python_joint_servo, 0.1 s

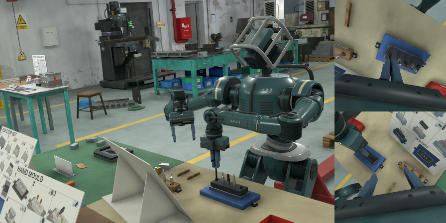R joints 47 59 -32 130 -99 80 8, 421 -173 208, 39 48 -79, 77 -64 -1, 74. L joints 85 16 -84 96 85 -95 -89, 427 7 127, 1 0 -100, -19 98 0, 5. Torso joints 381. Base. Camera 1513 945 703, -65 -72 -23, -73 68 -9
right.servo_j([0.826, 1.029, -0.557, 2.262, -1.733, 1.401, 0.141])
right.gripper.move(0.074)
left.servo_j([1.483, 0.283, -1.471, 1.681, 1.489, -1.658, -1.558])
left.gripper.move(0.005)
torso.move(0.381)
base.move(0.000, 0.000, 0.000)

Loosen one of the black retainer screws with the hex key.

right.servo_j([0.828, 1.029, -0.557, 2.261, -1.731, 1.402, 0.141])
left.servo_j([1.474, 0.275, -1.457, 1.670, 1.483, -1.672, -1.083])
left.gripper.move(0.000)
